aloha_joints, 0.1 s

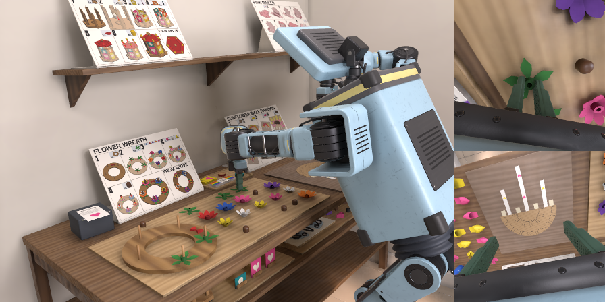R joints 4 121 34 112 119 -86 36, 424 -370 285, 0 0 -100, 0 100 0, 110. L joints 108 5 -93 55 -95 82 -73, 607 33 27, -1 0 -100, -83 56 1, 16. Torso joints 405. Base. Camera -467 1177 600, 68 -69 -26, -72 -69 -6
[1.883, 0.080, -1.632, 0.957, -1.655, 1.429, -1.279, 0.15, 0.068, 2.113, 0.595, 1.947, 2.078, -1.506, 0.625, 1.00, 0.405, 0.000, 0.000, 0.000]

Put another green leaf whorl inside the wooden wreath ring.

[1.894, 0.090, -1.628, 0.976, -1.650, 1.439, -1.271, 0.07, 0.068, 2.112, 0.595, 1.948, 2.078, -1.507, 0.625, 1.00, 0.405, 0.000, 0.000, 0.000]
